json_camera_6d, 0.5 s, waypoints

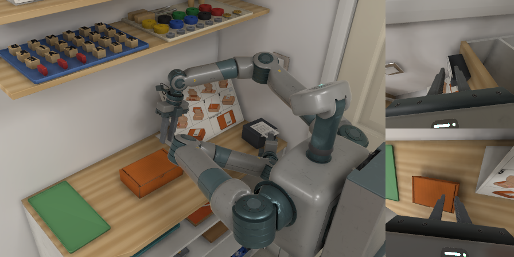R -108 44 1540, -20 88 42, 73 -15 67, 30. L 337 50 1637, 20 -41 89, -4 91 42, 31. Base. Camera 1055, 2 -82 -57
{"right": {"position": [-0.108, 0.044, 1.540], "rotation": [-0.656, -0.442, 0.612, 0.728, -0.154, 0.669], "gripper": 0.030}, "left": {"position": [0.337, 0.050, 1.637], "rotation": [0.979, 0.117, -0.165, -0.038, 0.907, 0.420], "gripper": 0.031}, "base": [0.000, 0.000, 0.000]}

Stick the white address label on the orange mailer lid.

{"right": {"position": [-0.108, 0.044, 1.540], "rotation": [-0.656, -0.441, 0.612, 0.728, -0.154, 0.668], "gripper": 0.030}, "left": {"position": [0.349, 0.055, 1.647], "rotation": [0.985, 0.090, -0.149, 0.006, 0.839, 0.544], "gripper": 0.031}, "base": [0.000, 0.000, 0.000]}
